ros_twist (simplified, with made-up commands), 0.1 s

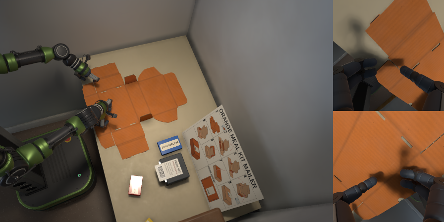R 440 -38 813, 22 6 -97, -66 -73 -19, 44, tips 0 -31 130, 12 30 131, -12 30 131. L 423 192 809, 21 -7 -97, 63 -75 19, 44, tips 0 31 129, 12 -30 131, -12 -30 131. Base. Camera 385 -585 2106, 24 33 -91, 91 -41 10

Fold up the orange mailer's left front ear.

right_twist: {linear: {x: -0.006, y: 0.001, z: -0.076}, angular: {x: 0.00, y: 0.00, z: 0.00}}
right_gripper: {position: 0.044}
right_thumb: {thumb_x: 0.000, thumb_y: 0.000, thumb_z: 0.000}
right_index: {index_x: 0.000, index_y: 0.000, index_z: 0.000}
right_middle: {middle_x: 0.000, middle_y: 0.000, middle_z: 0.000}
left_twist: {linear: {x: -0.001, y: -0.005, z: -0.059}, angular: {x: 0.00, y: 0.00, z: 0.00}}
left_gripper: {position: 0.044}
left_thumb: {thumb_x: 0.000, thumb_y: 0.000, thumb_z: 0.000}
left_index: {index_x: 0.000, index_y: 0.000, index_z: 0.000}
left_middle: {middle_x: 0.000, middle_y: 0.000, middle_z: 0.000}
cmd_vel: {linear: {x: 0.000, y: 0.000}, angular: {z: 0.00}}
